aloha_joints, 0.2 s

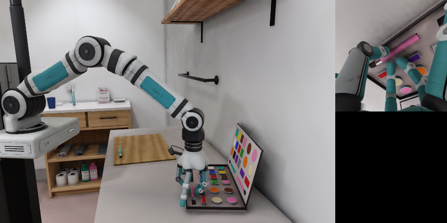R joints 5 53 76 0 51 -8, 705 -58 33, 0 0 -100, 100 4 0, 20, tips 0 -18 146, 109 -35 132, 11 15 146, -10 14 146, -109 -35 132. Torso joints 663. Base. Camera 717 -851 474, -12 97 -20, 99 12 -2
[0.093, 0.931, 1.321, 0.006, 0.886, -0.138, 0.13, 0.000, -0.018, 0.146, 0.109, -0.035, 0.132, 0.011, 0.015, 0.146, -0.010, 0.014, 0.146, -0.109, -0.035, 0.132, 0.663, 0.000, 0.000, 0.000]

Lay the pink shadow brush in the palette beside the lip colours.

[0.089, 0.897, 1.333, 0.005, 0.909, -0.186, 0.15, 0.000, -0.020, 0.147, 0.113, -0.036, 0.129, 0.012, 0.016, 0.147, -0.012, 0.016, 0.147, -0.113, -0.037, 0.129, 0.663, 0.000, 0.000, 0.000]
